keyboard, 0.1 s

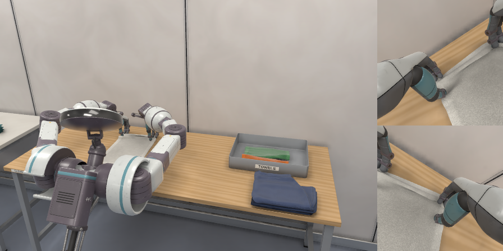R -272 971 2071, -3 100 -7, 34 7 94, 36, tips 21 31 153, 30 87 155, 6 88 155. L -483 974 2147, 4 100 -8, -35 -6 -93, 36, tips 21 -31 153, 30 -87 155, 6 -88 155. Base. Camera 1799, -1 40 92, 100 2 0

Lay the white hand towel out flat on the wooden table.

R> z3 middle 0 -1 0 L> index 0 1 0 middle 0 1 0
